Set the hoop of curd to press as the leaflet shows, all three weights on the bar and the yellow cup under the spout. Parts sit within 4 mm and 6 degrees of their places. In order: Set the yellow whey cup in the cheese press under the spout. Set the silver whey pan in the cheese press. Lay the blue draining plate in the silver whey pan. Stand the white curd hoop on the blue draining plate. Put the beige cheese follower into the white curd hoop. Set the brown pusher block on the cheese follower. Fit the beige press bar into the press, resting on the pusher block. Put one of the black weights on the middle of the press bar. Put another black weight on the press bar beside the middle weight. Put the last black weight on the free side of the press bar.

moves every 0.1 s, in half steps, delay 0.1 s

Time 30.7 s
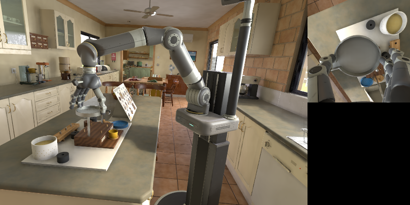C514 R422560460498600500410498543130t500420676i530595677m500573679r470594676e519473477

R483440585
R482458595
R484480599
R483498601
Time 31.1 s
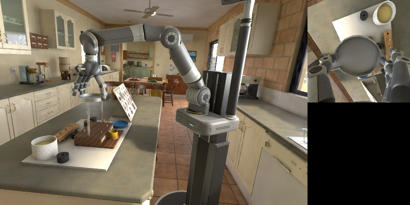C514 R418548480498600501410498543130t500420676i530595677m500573679r470594676e518471484

R484526594
R484554584
R488576566e477516509
R491588550
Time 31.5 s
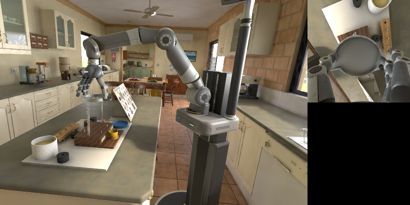C514 R414557499499600500410499543130t500420676i530595677m500573679r470594676e513472491

R496598533
R498602521
R498602514
R499596507
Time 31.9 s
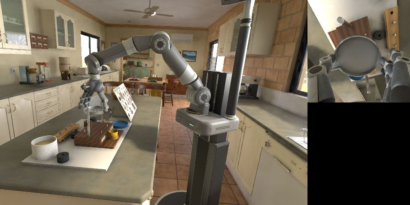C514 R413579506499600501410499543130t500420676i530595677m500573679r470594676e507477491

R500580503
R500560500
R501534498
R501512498
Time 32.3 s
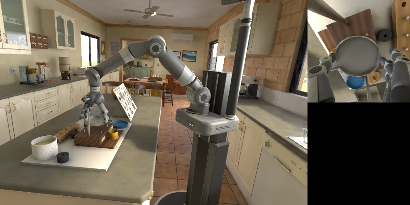C514 R413595507499600501410499543130t500420676i530595677m500573679r470594676e502482491

R501500498
hold
hold
R500506500
R499512502
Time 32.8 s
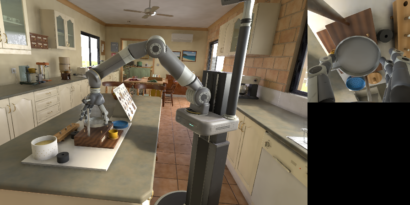C514 R413596507499600501410498543130t500420676i530595677m500573679r470594676e501483491

R499520502500502500500
R500526500
R501530498
R500528500
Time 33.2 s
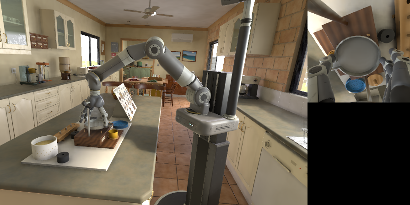C514 R413600507499600501410499544130t500420676i530595677m500573679r470594676e500485491

R502522501
R502516501
hold
hold
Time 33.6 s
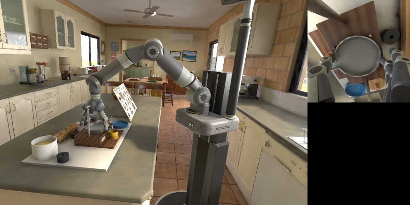C514 R413606507499600501410498544130t500420676i530595677m500573678r470594676e498487490

hold
R500502500t500510502m500485502
Rt500501500m500500501
Rt500498500m500501500
Rt500497500m500502500
Rt500496501m500503500
Rt500497501m500503500
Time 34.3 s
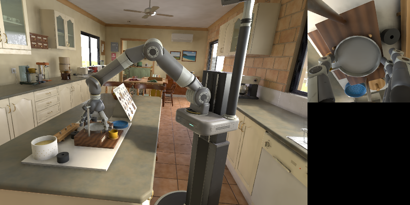C514 R413606507499600501410498544137t500416676i530595677m500576678r470594676e498487490

Ri500505497m500505500r500506497
Rt500501500i500517491m500505500r500516491
R500490500t500501499i500520488m500504500r500517491
R500474500i500519487m500502500r500516490
R500450500500508500500t500498500i500516488m500498501r500517487
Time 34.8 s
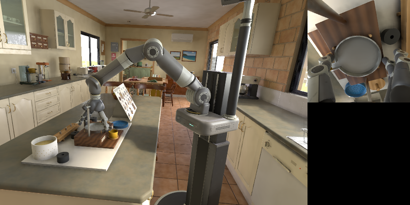C514 R413605507499600501410498544144t500415677i530609669m500582678r470607670e498486490

R500426500500522500500t500504502i500508494m500488503r500510493
R502406501500534500500t500501501i500506495m500497501r500509493
R503396503498544499500t500508502i500499501m500488502r500499501
R505392510500552497500t500515503i500497503m500480503r500495504
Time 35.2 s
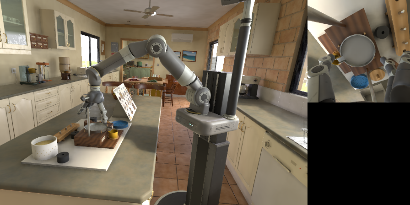C514 R413590507498600501418498557136t500416677i530621660m500576680r470623658e503481490

R509394518500554497500t500499499i500503497m500502499r500502498
R515402531501552498500t500495498i500504496m500513497r500507494
R525414550501552498500t500492497m500517496r500510491
R538444569498554499500r500505496
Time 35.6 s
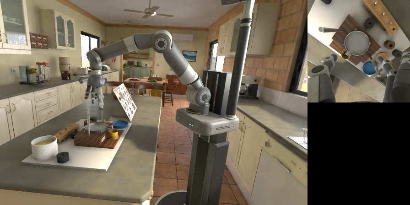C514 R415567511499600501446498584129t500420678i530622659m500573681r470619662e510475490

R545486586498552499500r500503497
R547520590500552497500
R545544586500552497500r500501499e496502505
R542558580500552500500
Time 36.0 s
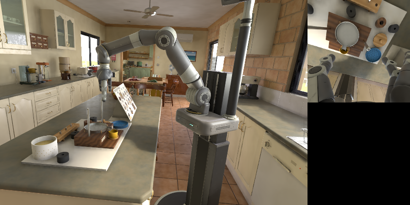C514 R424562529500600501485499599141t500417676i530625657m500581678r470624657e514471493

R540564576500552500500
R540568573500552500500
R538574569500552500500
R535578564503552500500
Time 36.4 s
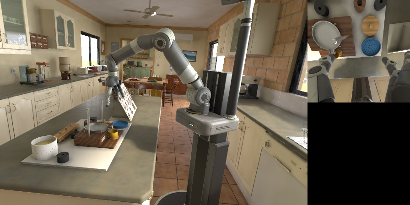C514 R433576546500600500525500597142t500416676i530625657m500581678r470625657e510474495

R532584558502552501500
R527590552502552501500
R520594541502552501500
R515586526502544501500
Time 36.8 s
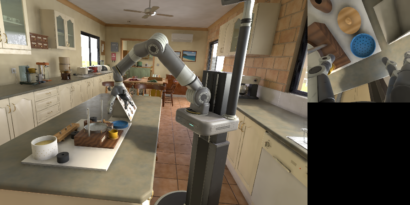C514 R440594559500600500562500579142t500416676i530625657m500581678r470625657e502481496

R508570512502528501500
R503546505502514501500
R500524500502506501500
R500508497
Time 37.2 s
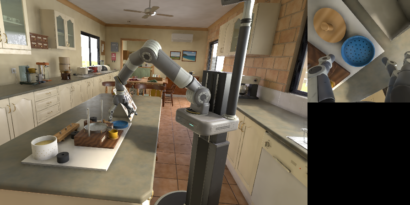C514 R442610563500600500579500562142t500416676i530625657m500581678r470625657e494490497

hold
hold
R500500500
hold
R500504500
